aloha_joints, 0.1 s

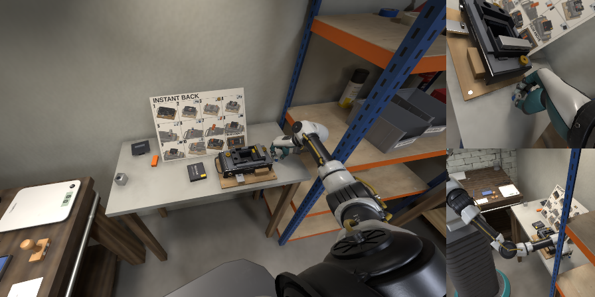R joints 20 45 66 68 -65 -47, 477 -522 879, 0 0 -100, 91 42 0, 7, tips 15 35 124, 24 56 126, 6 56 125, -9 40 61, -21 40 54. Torso joints 433. Base. Head -26 46. Camera 65 -41 1537, 63 -30 -72, -44 -90 0
[0.347, 0.786, 1.151, 1.184, -1.136, -0.818, 0.07, 0.015, 0.035, 0.124, 0.024, 0.056, 0.126, 0.006, 0.056, 0.125, -0.009, 0.040, 0.061, -0.021, 0.040, 0.054, 0.433, 0.000, 0.000, 0.000, -0.450, 0.798]

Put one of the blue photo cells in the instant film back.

[0.343, 0.795, 1.169, 1.187, -1.142, -0.802, 0.00, 0.017, 0.045, 0.120, 0.022, 0.050, 0.123, 0.005, 0.052, 0.123, -0.009, 0.040, 0.058, -0.021, 0.039, 0.054, 0.433, 0.000, 0.000, 0.000, -0.450, 0.798]
